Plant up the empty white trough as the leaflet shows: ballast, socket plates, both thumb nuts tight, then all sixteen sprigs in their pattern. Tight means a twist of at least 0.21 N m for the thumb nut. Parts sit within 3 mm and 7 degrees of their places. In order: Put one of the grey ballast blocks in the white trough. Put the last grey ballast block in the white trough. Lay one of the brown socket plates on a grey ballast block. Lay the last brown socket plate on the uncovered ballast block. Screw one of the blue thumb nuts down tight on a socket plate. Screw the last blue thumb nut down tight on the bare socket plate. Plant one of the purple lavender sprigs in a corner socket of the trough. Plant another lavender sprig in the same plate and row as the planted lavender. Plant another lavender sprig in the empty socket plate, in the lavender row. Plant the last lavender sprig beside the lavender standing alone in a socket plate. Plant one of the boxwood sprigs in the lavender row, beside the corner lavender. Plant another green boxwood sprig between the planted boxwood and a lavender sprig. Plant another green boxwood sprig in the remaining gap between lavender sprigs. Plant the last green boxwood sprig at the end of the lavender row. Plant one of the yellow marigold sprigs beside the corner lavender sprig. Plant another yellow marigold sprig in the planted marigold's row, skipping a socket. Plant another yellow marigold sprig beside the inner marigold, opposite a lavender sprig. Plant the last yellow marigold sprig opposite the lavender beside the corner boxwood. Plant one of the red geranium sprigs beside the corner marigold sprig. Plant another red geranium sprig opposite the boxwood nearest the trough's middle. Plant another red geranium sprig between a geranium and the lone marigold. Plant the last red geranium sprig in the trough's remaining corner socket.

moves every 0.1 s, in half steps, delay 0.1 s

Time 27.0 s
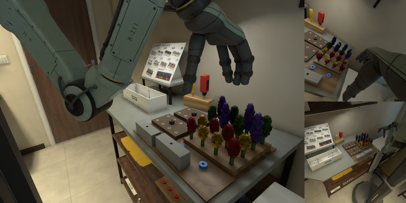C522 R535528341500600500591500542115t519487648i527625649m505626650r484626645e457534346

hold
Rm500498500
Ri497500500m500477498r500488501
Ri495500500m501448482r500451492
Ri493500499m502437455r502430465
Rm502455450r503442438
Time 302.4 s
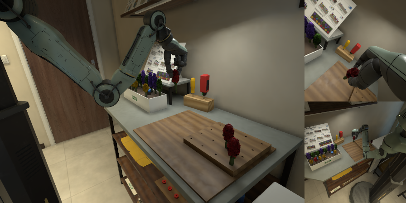C522 R522540448504600501574497567021t520528649i520582650m509554576r487551567e448550410

R433486606504500499500
R431488607
R431488607
R433486606502498501500
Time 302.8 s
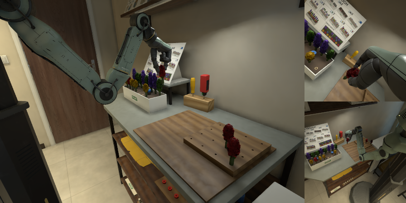C522 R507537473505600503575495566021t520528649i520582650m509554576r487551567e441550423

R432486604504498501500
R432486604
R433486606500500502500
R431494607
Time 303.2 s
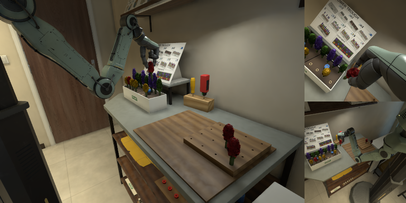C522 R492534496504600504574494567021t520528649i520582650m509554576r487551567e435547437

R431504607500500502500
R434520604499500504500
R439538599
R449564582500498502500
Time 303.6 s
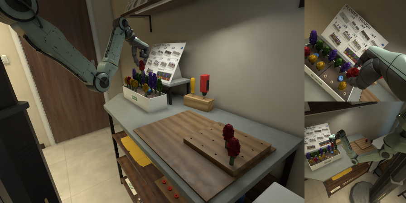C522 R477537520501600502575498567021t520528649i520582650m509554576r487551567e426545448

R462590558500498502500
R479592532498500500500
R493576512498500500500
R500550502500500502500
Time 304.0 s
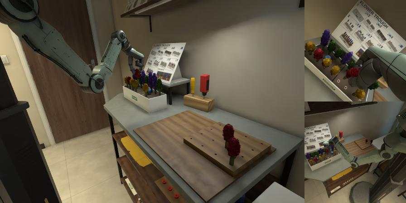C522 R469555532500600500574500567021t520528649i520582650m509554576r487551567e419549445

R501522498500500502500
hold
hold
R502510500
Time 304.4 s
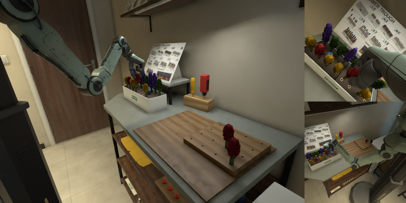C522 R470559532499600500574501567021t520528649i520582650m509554576r487551567e419550444

R504520501
R504522501
R502520500
R500518498
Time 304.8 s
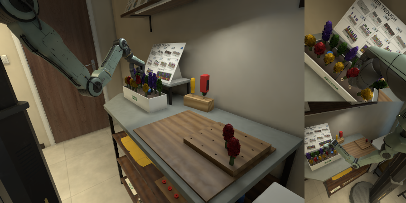C522 R470563532499600500574501567021t520528649i520582650m509554576r487551567e418550443

R500518498
hold
hold
hold
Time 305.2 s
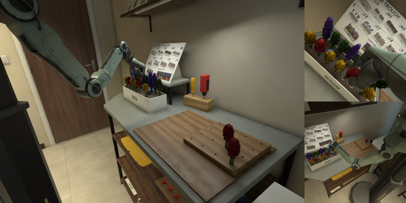C522 R470566532499600500574501567021t520528649i520582650m509554576r487551567e418551442

hold
R500500500
R500506500
R500516500
R500518500
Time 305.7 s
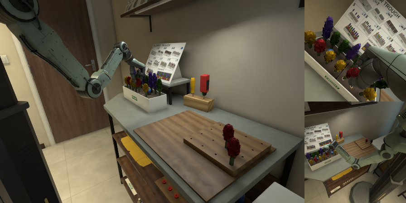C522 R470567532499600500574501567021t520528649i520582650m509554576r487551567e418552441

R500516500
R500510500
hold
hold
